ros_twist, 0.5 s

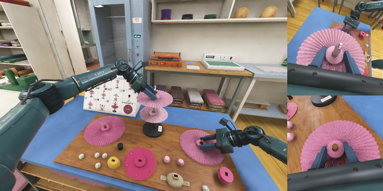R 579 -142 32, 13 75 -65, 98 -17 0, 43. L 609 128 252, 14 -76 -63, -98 -19 1, 47. Base. Camera 117 28 525, 83 27 -49, 30 -95 0

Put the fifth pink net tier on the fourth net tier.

right_twist: {linear: {x: 0.006, y: 0.041, z: 0.179}, angular: {x: -0.01, y: 0.00, z: -0.11}}
right_gripper: {position: 0.034}
left_twist: {linear: {x: 0.000, y: 0.000, z: -0.159}, angular: {x: 0.01, y: 0.00, z: 0.00}}
left_gripper: {position: 0.037}
cmd_vel: {linear: {x: 0.000, y: 0.000}, angular: {z: 0.000}}
